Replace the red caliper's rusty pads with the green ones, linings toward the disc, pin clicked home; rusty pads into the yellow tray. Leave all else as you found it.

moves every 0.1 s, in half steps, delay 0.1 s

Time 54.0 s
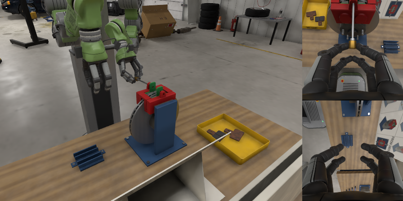C531 R454572394500600500558500418040t518472646i518528647m482528647r482472646e416535456 L478594454537578449419500442011t518513646i518485646m482495646r482505646e462583553

L500498504i500539476r500464473
L500494504502500502500m500535474
L500492504504500504500
L500490502506500505500
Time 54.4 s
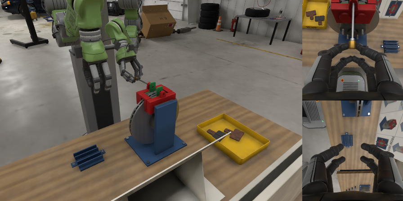C531 R454572394500600500558500418040t518472646i518528647m482528647r482472646e416535456 L478594455536579450419500442010t518512646i518486646m482495645r482505646e462583553

L500490502506500505500
L500488502506500505500
L500490504508500505500
L500490504506502505500
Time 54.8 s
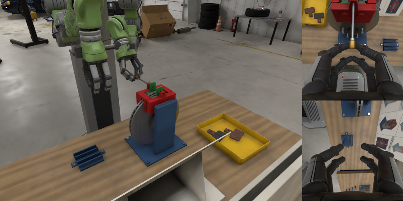C531 R454572394500600500558500418040t518472646i518528647m482528647r482472646e416535456 L478592455533582454419500442010t518512646i518486646m482495645r482505646e462581550

L502492502506502503500
L507492495504500502500
L509494489
L514498483
